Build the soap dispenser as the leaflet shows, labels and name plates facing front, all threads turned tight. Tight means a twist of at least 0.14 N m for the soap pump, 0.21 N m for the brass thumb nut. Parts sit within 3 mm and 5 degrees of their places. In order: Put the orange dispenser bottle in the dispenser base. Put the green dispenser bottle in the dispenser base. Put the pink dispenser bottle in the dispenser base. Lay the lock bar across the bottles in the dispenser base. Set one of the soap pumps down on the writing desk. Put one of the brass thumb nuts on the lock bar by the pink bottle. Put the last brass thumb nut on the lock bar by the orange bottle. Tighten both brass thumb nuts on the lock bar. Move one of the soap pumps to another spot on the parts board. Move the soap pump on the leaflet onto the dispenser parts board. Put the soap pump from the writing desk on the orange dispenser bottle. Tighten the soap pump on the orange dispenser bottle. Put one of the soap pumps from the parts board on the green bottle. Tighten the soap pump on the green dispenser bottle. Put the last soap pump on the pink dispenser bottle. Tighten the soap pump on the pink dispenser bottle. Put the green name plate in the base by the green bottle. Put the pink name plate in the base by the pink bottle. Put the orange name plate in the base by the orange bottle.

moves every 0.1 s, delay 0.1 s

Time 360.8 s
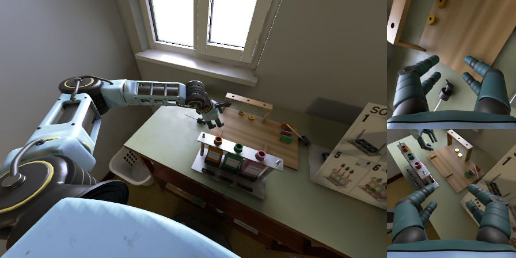C551 R605563277464564568588500547059t519462631i519538631m481538631r481462631e610588195 L527608357552579533508534406043t519530631i519470631m481471631r481530631e424555325

L551508528492482456500
L545511533495484459500
L540512532497486463500
L530512526499488471500e527564478
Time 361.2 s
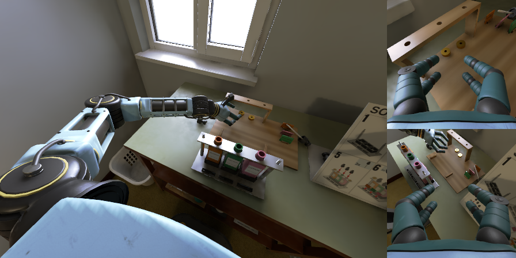C551 R605563277464564568588500547059t519462631i519538631m481538631r481462631e610588195 L546610368577549541541512410043t519530631i519470631m481471631r481530631e430569324

L520511520499490478500e524557475
L509507512e516538481
Le508520489
L500501501
